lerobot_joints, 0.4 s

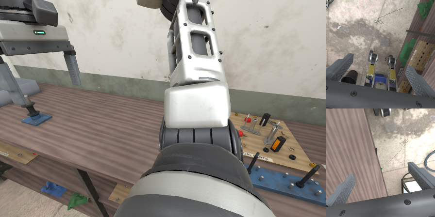R joints -14 133 35 101 -44 92 -146, 373 -281 343, 1 6 -100, 4 100 6, 110. L joints 137 21 -114 75 -48 97 -132, 452 108 357, 0 0 -100, 0 -100 0, 110. Torso joints 410. Base. Head -74 32. Camera 64 -86 456, 23 -82 -52, -96 -27 0
{"right_j1.pos": -14.3, "right_j2.pos": 133.4, "right_j3.pos": 35.0, "right_j4.pos": 100.5, "right_j5.pos": -43.8, "right_j6.pos": 92.0, "right_j7.pos": -145.9, "right_grip.pos": 100, "left_j1.pos": 136.6, "left_j2.pos": 20.6, "left_j3.pos": -113.8, "left_j4.pos": 75.3, "left_j5.pos": -47.6, "left_j6.pos": 97.4, "left_j7.pos": -131.7, "left_grip.pos": 100, "t1.pos": 410.0, "forward.pos": 0.0, "left.pos": 0.0, "turn_left.pos": 0.0, "pan.pos": -74.4, "tilt.pos": 31.5}

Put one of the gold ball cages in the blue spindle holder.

{"right_j1.pos": -11.1, "right_j2.pos": 125.9, "right_j3.pos": 39.5, "right_j4.pos": 101.7, "right_j5.pos": -39.9, "right_j6.pos": 93.7, "right_j7.pos": -135.3, "right_grip.pos": 100, "left_j1.pos": 136.5, "left_j2.pos": 20.6, "left_j3.pos": -113.8, "left_j4.pos": 75.3, "left_j5.pos": -47.6, "left_j6.pos": 97.4, "left_j7.pos": -131.7, "left_grip.pos": 100, "t1.pos": 410.3, "forward.pos": 0.0, "left.pos": 0.0, "turn_left.pos": 0.0, "pan.pos": -74.3, "tilt.pos": 31.5}
